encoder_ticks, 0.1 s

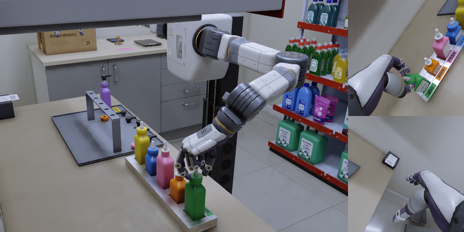R joints 97 84 -71 109 -96 81 -156, 492 -434 325, 0 0 -100, 100 0 0, 96, tips 15 -12 123, 21 106 124, 4 106 125, -13 107 122, -28 104 102. L joints 102 100 -102 74 118 -65 -55, 400 673 157, 1 0 -100, -93 37 -1, 31, tips 20 -24 124, 23 -72 126, 6 -68 125, -10 -43 56, -22 -42 51. Torso joints 749. Base. Camera 792 1346 640, -40 -83 -39, -90 43 1
3154,3009,1246,3287,957,2973,277,96,15,-12,123,21,106,124,4,106,125,-13,107,122,-28,104,102,3207,3191,889,2884,3389,1306,1418,31,20,-24,124,23,-72,126,6,-68,125,-10,-43,56,-22,-42,51,749,0,0,2048

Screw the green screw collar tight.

3154,3010,1246,3286,957,2973,277,96,15,-12,123,21,106,124,4,106,125,-13,107,122,-28,104,102,3208,3207,957,2944,3321,1284,1533,53,16,-12,124,23,-81,125,6,-80,125,-10,-41,61,-21,-40,56,749,0,0,2048
